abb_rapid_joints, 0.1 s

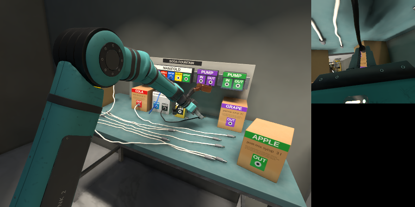R joints 12 20 93 -58 45 85, 900 -307 858, 37 -68 -63, 88 48 0, 16. Base. Camera 8 -290 1198, 91 26 -31, 30 -95 6
MoveAbsJ [11.5,20.3,93.4,-57.9,44.7,85.2], vmax, fine, tool0;
g_MoveTo 15.7;
Set_base [0.0,0.0,0.0];

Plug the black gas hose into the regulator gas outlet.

MoveAbsJ [11.0,15.6,97.1,-52.6,32.4,70.5], vmax, fine, tool0;
g_MoveTo 0.3;
Set_base [-0.1,0.0,0.0];
